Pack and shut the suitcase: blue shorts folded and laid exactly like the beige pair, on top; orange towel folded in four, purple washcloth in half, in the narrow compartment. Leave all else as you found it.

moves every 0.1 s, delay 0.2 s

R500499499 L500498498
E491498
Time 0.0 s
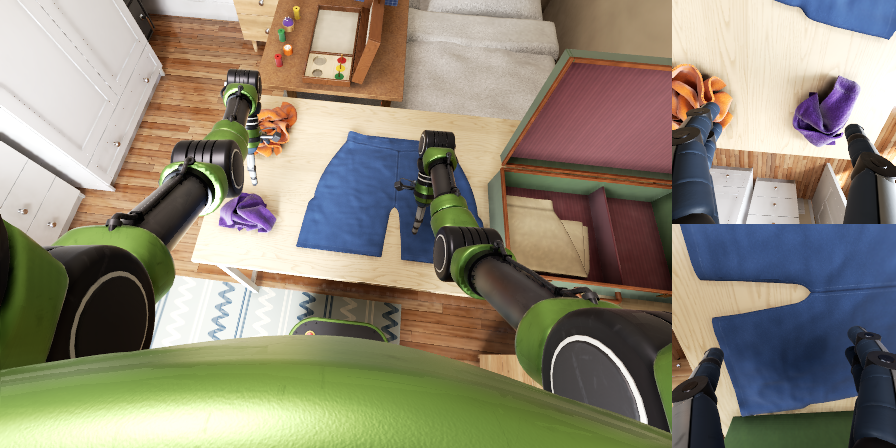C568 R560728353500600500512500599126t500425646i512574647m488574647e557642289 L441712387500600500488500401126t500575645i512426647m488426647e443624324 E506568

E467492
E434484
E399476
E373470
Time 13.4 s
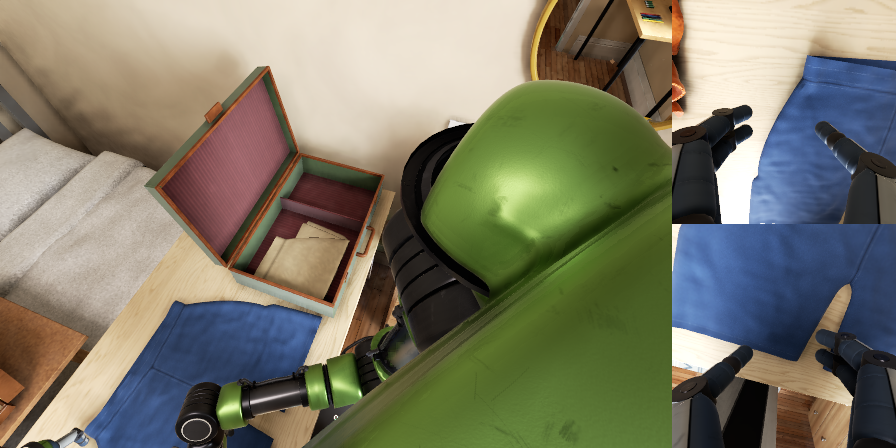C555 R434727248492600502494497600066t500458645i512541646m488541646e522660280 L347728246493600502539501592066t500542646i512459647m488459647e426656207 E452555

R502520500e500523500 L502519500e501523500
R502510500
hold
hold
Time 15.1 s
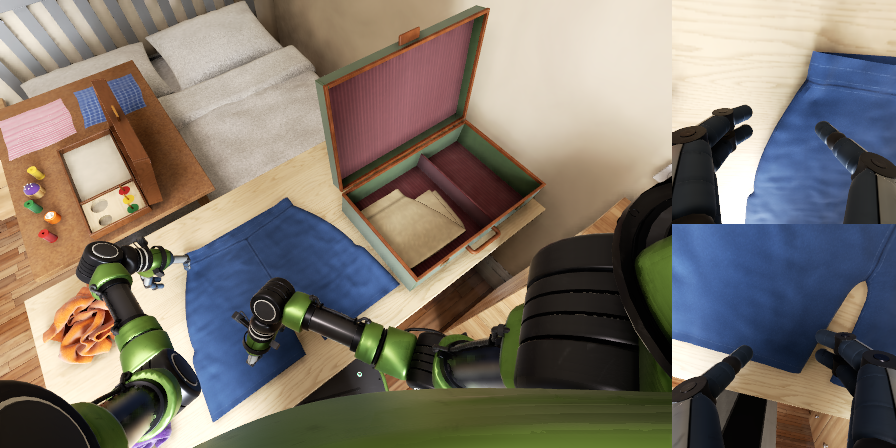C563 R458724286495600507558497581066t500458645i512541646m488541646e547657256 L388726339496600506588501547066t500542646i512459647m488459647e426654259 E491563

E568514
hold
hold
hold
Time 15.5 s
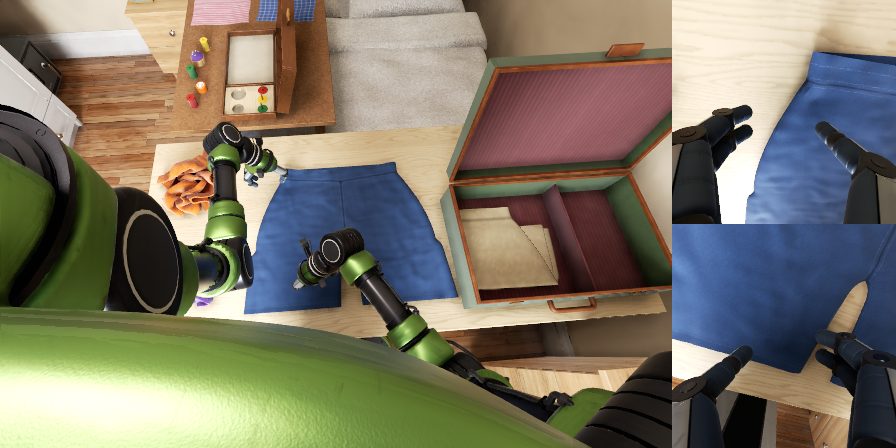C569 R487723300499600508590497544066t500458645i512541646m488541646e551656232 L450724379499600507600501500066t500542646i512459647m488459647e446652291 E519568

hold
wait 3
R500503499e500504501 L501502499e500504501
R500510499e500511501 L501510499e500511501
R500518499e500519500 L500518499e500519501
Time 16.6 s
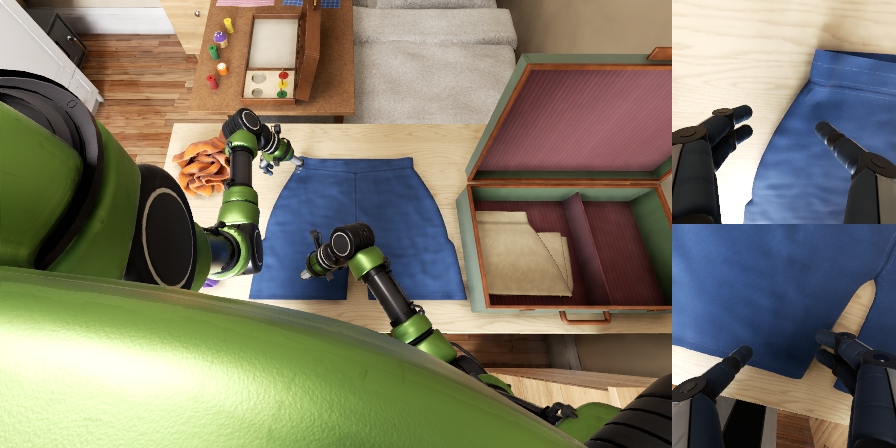C569 R490723301499600508592497540066t500458645i512541646m488541646e551656230 L458724382499600507600501495066t500542646i512459647m488459647e449652294 E522569

hold
hold
hold
hold
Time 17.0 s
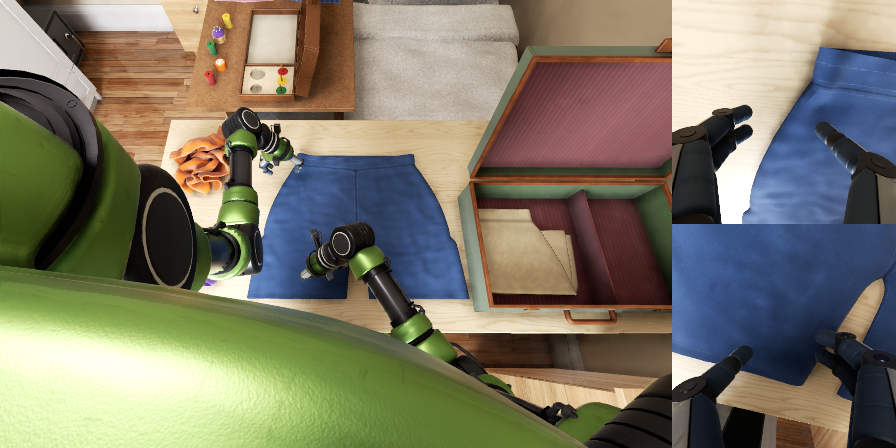C569 R491722301499600508592497540066t500458645i512541646m488541646e551656229 L458724382499600507600501495066t500542646i512459647m488459647e449652294 E522569

R495500498500501500500 L502500501
R490500497500503500500 L504500503
R482500495499505500500 L507499506499501500500
R476500494499507500500 L509499508
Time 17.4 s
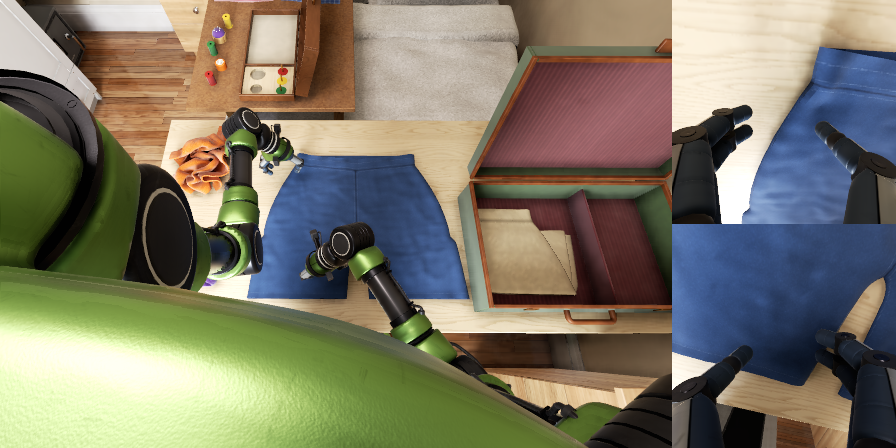C569 R490723301499600508592497539066t500458645i512541646m488541646e551656230 L458724382499600507600501495066t500542646i512459647m488459647e449652294 E522569

R469500493498509501500 L512499510498501500500
R463501491498511501500 L514500512498501500500
R459501490498512501500 L514500513498502500500
R457501490498512501500 L514500513498502500500
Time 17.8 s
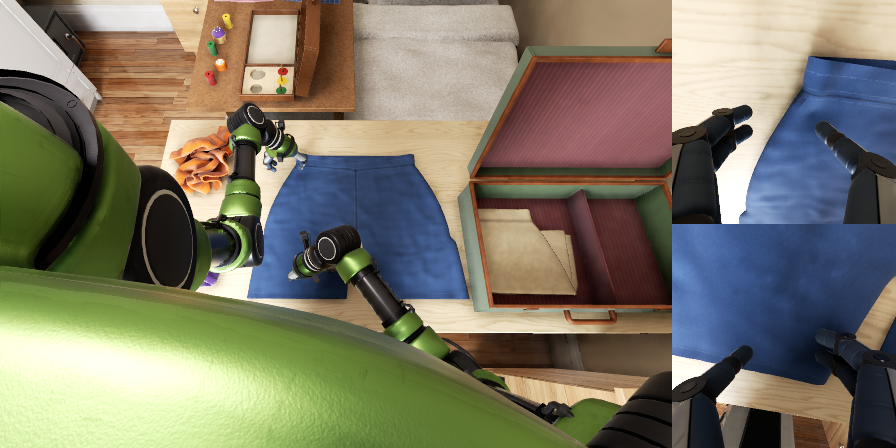C569 R481723299500600506595498531066t500458645i512541646m488541646e549656231 L461724385499600505600501494066t500542646i512459647m488459647e449651298 E522569

R458502489498512501500 L514500512
R458502489497512501500 L513500512498502500500
R458503488497513501500 L513502511
R458503489498513501500 L512502512498502499500
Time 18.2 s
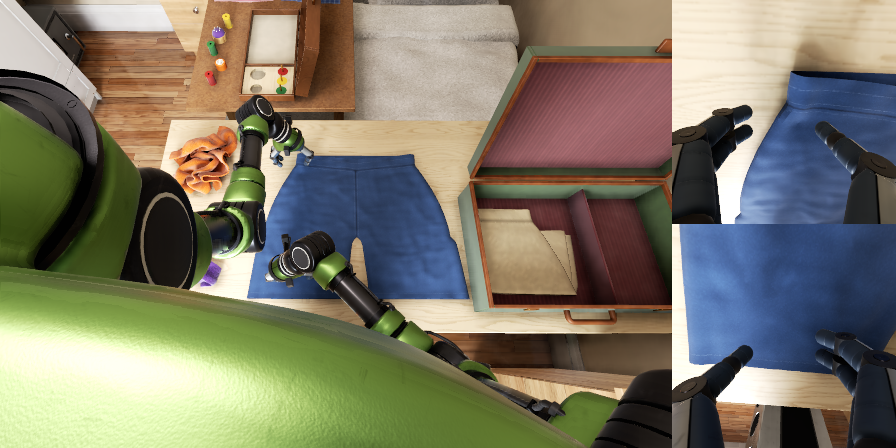C569 R467723296500600504598499518066t500458645i512541646m488541646e544655235 L466724390499600503600501492066t500542646i512459647m488459647e450649304 E522569

R458505489498513501500 L511503511
R460506489499512500500 L510503510498501500500
R464507490499510501500 L509505507499501500500
R469508491500508501500 L508507506
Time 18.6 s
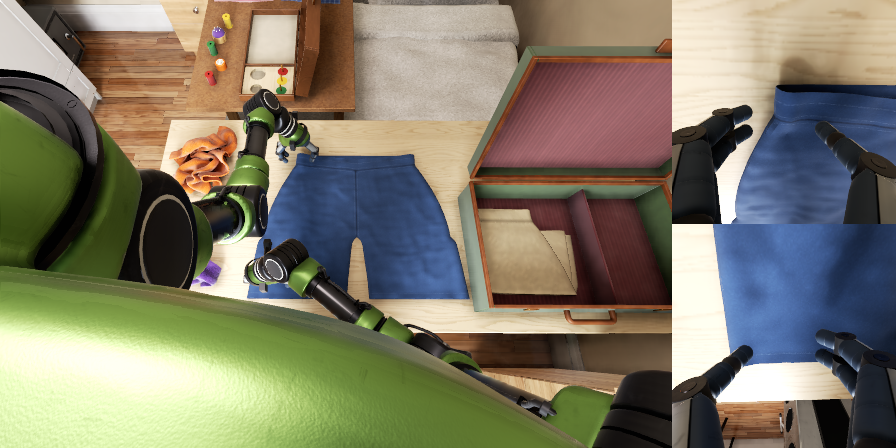C569 R453725293500600501600500502066t500458645i512541646m488541646e537654239 L470725394500600501600500490066t500542646i512459647m488459647e452645311 E522569

R477508492500506501500 L506507503
R484507494500504500500 L505506503
R491504496
hold
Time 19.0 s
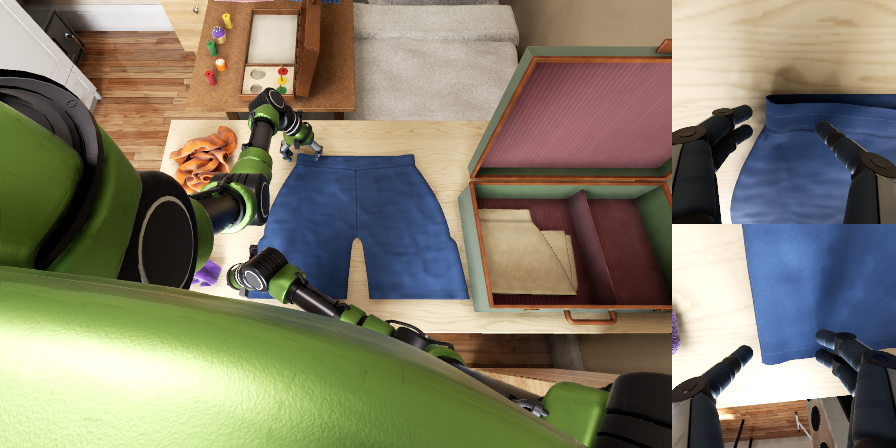C569 R442728290500600500600500493066t500458645i512541646m488541646e530652241 L472728396500600500599500490066t500542646i512459647m488459647e453642316 E522569

hold
hold
R500500499 L499500499
R499502499 L498501498
R497504500 L497503498
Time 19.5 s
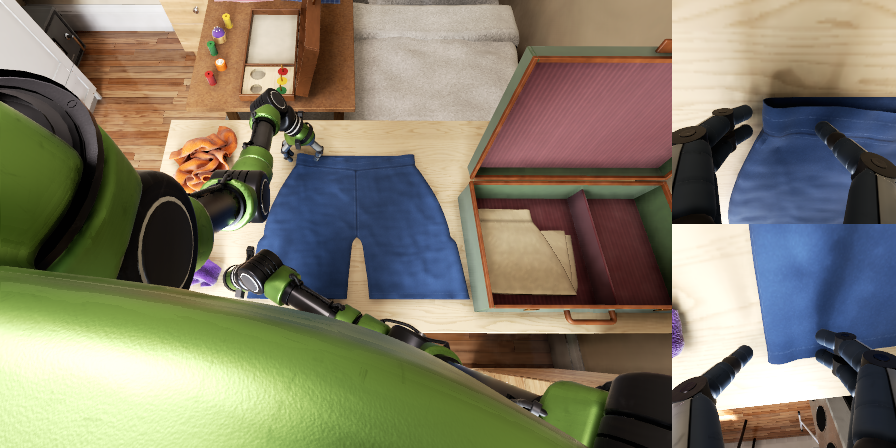C569 R441729290500600500600500492066t500458645i512541646m488541646e528651242 L473729396500600500599500490066t500542646i512459647m488459647e453642317 E522569

R496505500 L496504498
R495505501 L496505498
R496505500 L496505498
R497505500 L497504498
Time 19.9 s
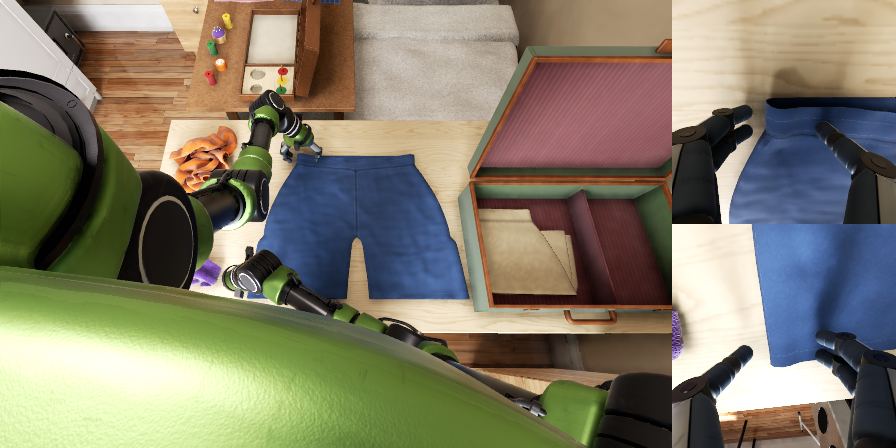C569 R440730290500600500600500492066t500458645i512541646m488541646e527650243 L471730396500600500599500490066t500542646i512459647m488459647e453642318 E522569

R498503500 L497503498
R498502500
hold
R500500499
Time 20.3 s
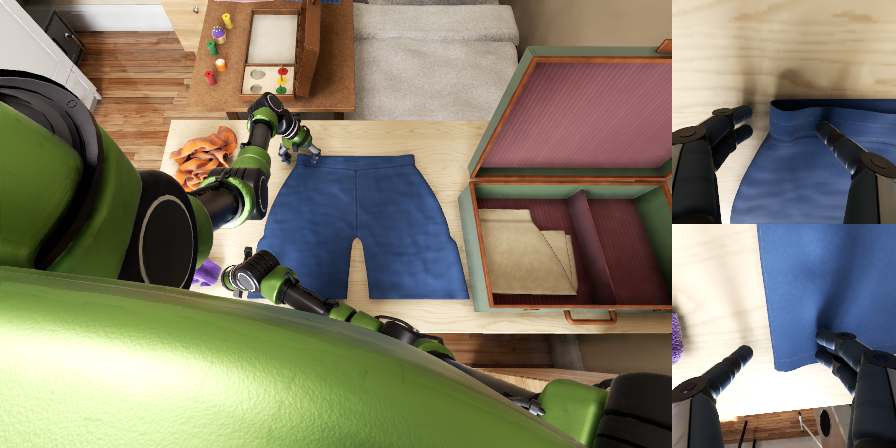C569 R439732290500600500600500492066t500458645i512541646m488541646e525650244 L470732396500600500599500490066t500542646i512459647m488459647e452641318 E522569

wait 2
L501500498
R501501499
L501501498
R500502499 L500501499
hold
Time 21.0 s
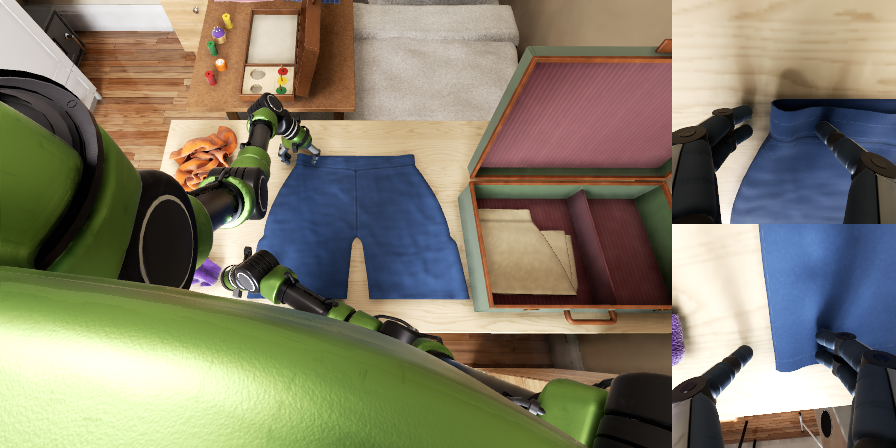C569 R438732291500600500600500492066t500458645i512541646m488541646e525649244 L470732396500600500599500490066t500542646i512459647m488459647e452641319 E522569

hold
hold
R501501499
L501501499
R501502499
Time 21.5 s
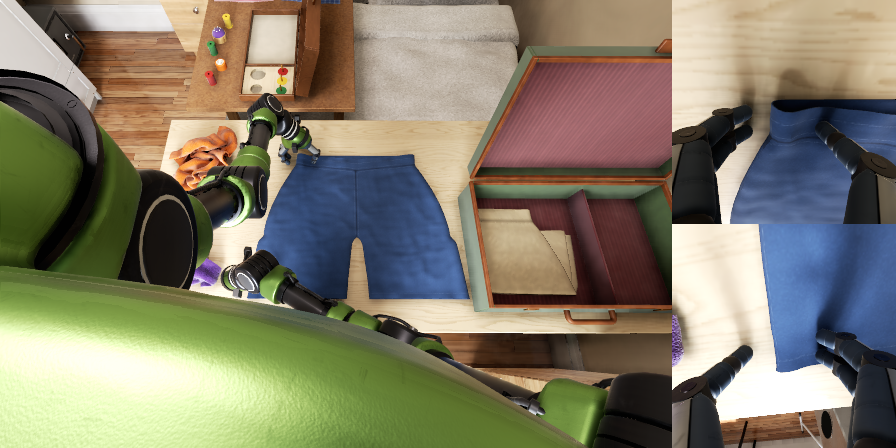C569 R438733291500600500600500492066t500458645i512541646m488541646e524649244 L470733396500600500599500490066t500542645i512459647m488459647e452641319 E522569

L501502499
hold
Ri500500501m500500501
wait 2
Rt500505500i500495500m500495500 Lt500495501i500505500m500505500
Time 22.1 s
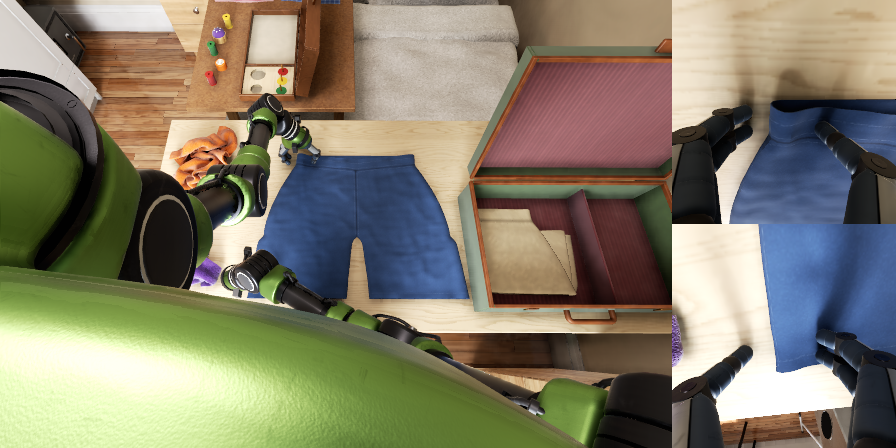C569 R438733291501600500600499492066t500458645i512541646m488541646e524649245 L470733396501600500599499489066t500542645i512459647m488459647e452640320 E522569

Lt500495501
Rt500505500i500495500m500495500 Lt500495500i500505500m500505500
Rt500505500i500495500m500495500 Lt500495500i500505500m500505500
Rt500505500i500495500m500495500 Lt500495500i500505500m500505500
Rt500505500i500495500m500495500 Lt500495500i500505500m500505500
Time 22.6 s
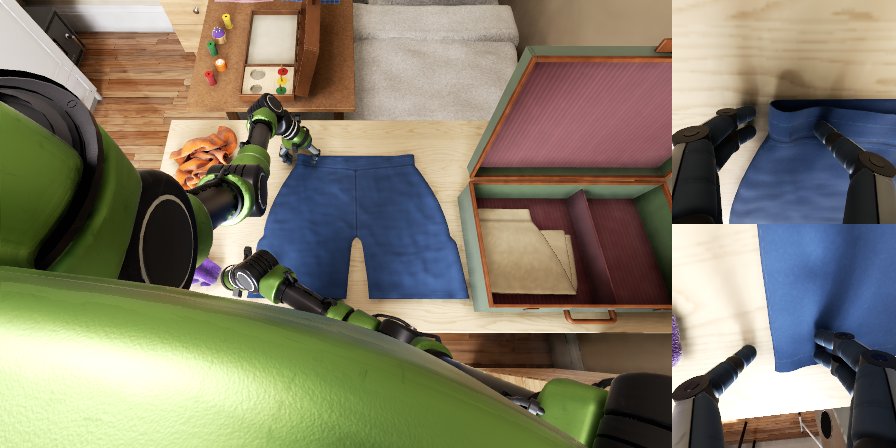C569 R438733291501600500600499492059t500462645i512539647m488539647e523649245 L470733396501600500599499489060t500540646i512463647m488463647e452640320 E522569

R500502498t500505500i500495500m500495500 Lt500495500i500506500m500506500
Rt500505500i500495500m500495500 Lt500495500i500506500m500506500
Rt500505500i500495500m500495500 Lt500495500i500506500m500506500
Rt500505500i500500501m500495500 Lt500495500i500506500m500506500
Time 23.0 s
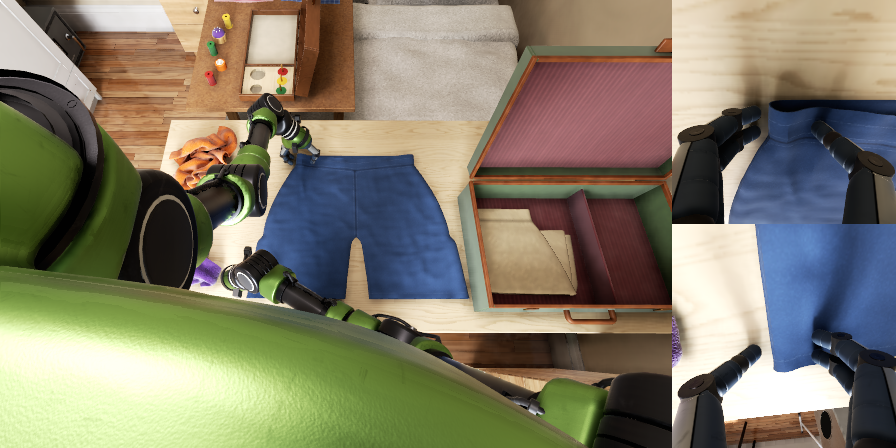C569 R438733291501600500600499492051t500468645i512537646m488536646e524649245 L470733396501600500599499489052t500538646i512469647m488469647e452640320 E522569

Rt500505500i500501500m500495500 Lt500495500i500506500m500506500
Rt500505500m500495500 Lt500495500i500506500m500506500
Rt500505500m500501500 Lt500499500i500506500m500506500
Rt500505500m500501500 Li500506500m500506500
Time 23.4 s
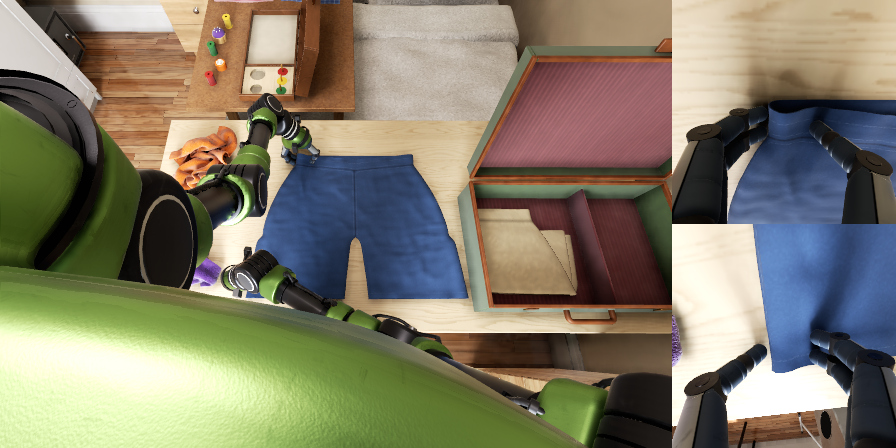C569 R438733291501600500600499492043t500474645i512535647m488534646e523649245 L470733396501600500599499489043t500536646i512476647m488476647e452640320 E522569

R500502499500501501500t500505500 Li500506500m500506500
Rt500505500 Li500506500m500506500
Rt500505500 Lt500499500i500506499m500506499
Rt500505500 Li500507499m500507499
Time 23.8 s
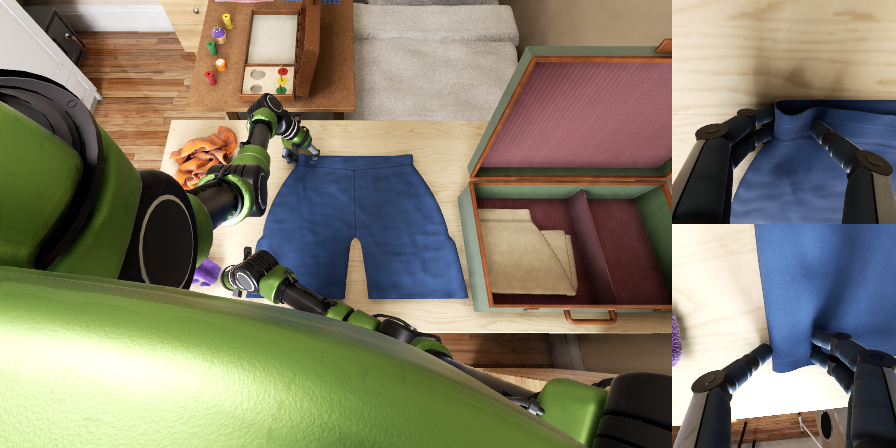C569 R438733291501600500600499492038t500480645i512536646m488535646e524649245 L470733396501600500599499489037t500536646i512482647m488482647e452640320 E522569

Rt500505500 Li500506500m500506500
Rt500505500 Li500505500m500505500
Rt500505500 Li500505500m500505500
Rt500505500 Li500506500m500506500
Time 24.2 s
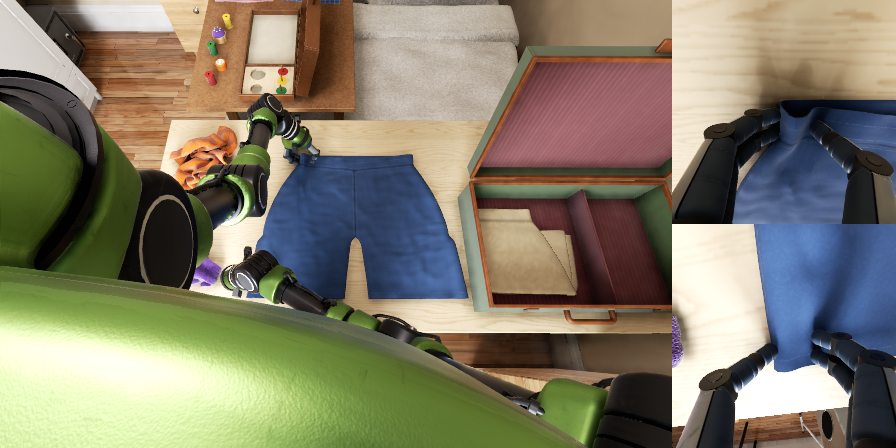C569 R438733291501600500600499491033t500486645i512537646m488535646e524649245 L470733396501600500599499489030t500536645i512489647m488488647e452640320 E522569

Rt500505500 Lt500499500i500506500m500506500
Rt500505500 Li500506499m500506499
Rt500505500 Li500502499m500502499
Rt500505500 Lt500487498i500509496m500509496
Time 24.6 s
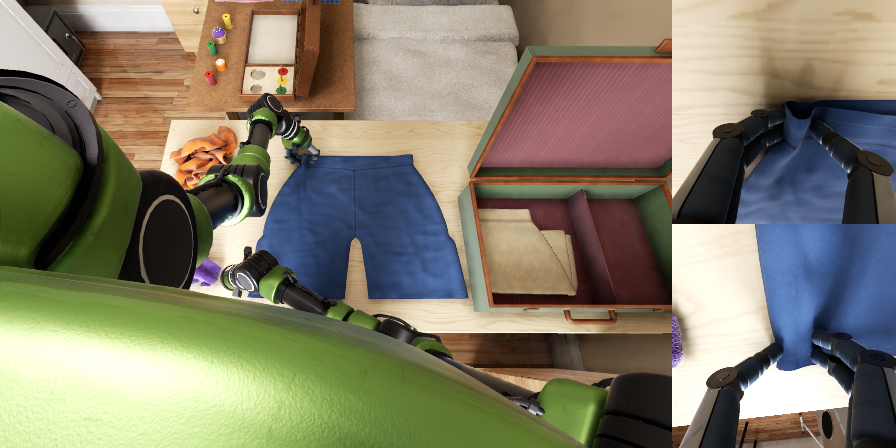C569 R438733291501600500600499491028t500491645i512537646m488536646e524649245 L470733396501600500599499490026t500536645i512494647m488493647e452640320 E522569

Rt500505498i500496500m500496500 Lt500476493i500516491m500516491
Rt500515491i500486498m500486498 Lt500468489i500521488m500521488
Rt500523484i500477495m500477495 Lt500475490i500517490m500518490
Rt500522484i500477494m500476494 Lt500480492i500515492
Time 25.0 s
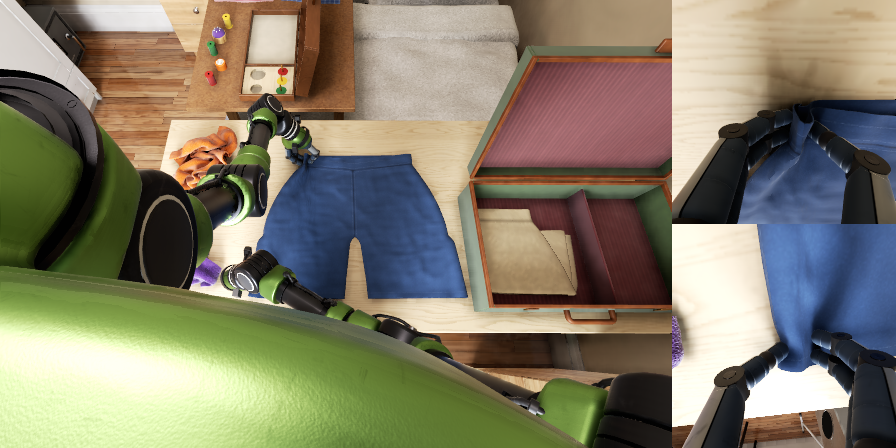C569 R438733291501600500600499491022t500497645i512536646m488535646e524649245 L470733396501600500599499489008t500527644i512503644m488502644e452640320 E522569

Rt500515491i500483496m500482495 L500500499m500515492
Lt500479493m500515492
Ri500486496m500484496 Lt500479492
Ri500484495m500483495
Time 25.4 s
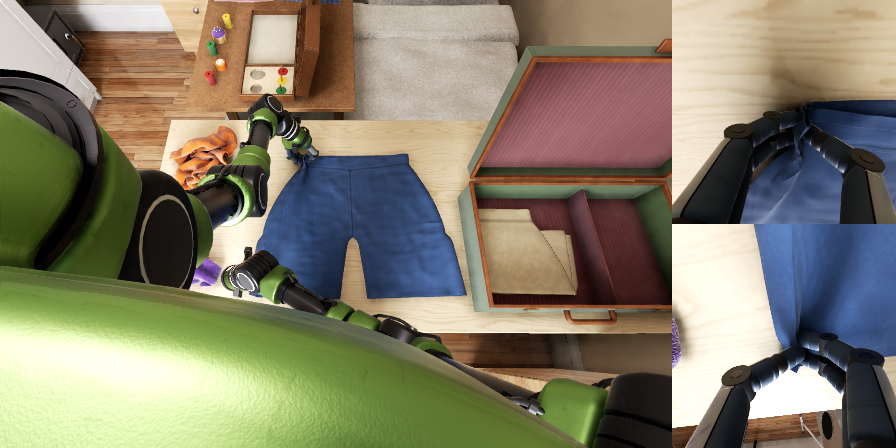C569 R438733291501600500600499491000t500512637i512522644m488523644e524649245 L470733396500600500599500489000t500522642i512507643m488506643e452640320 E522569

Rm500482495 Lt500478492m500515491
hold
L500500499
R500499498i500484495 L499499499t500478491
R499497498 L498497499
R497495498m500482494 L496495499
R494492498i500484495 L494493499
R491489498 L492491499
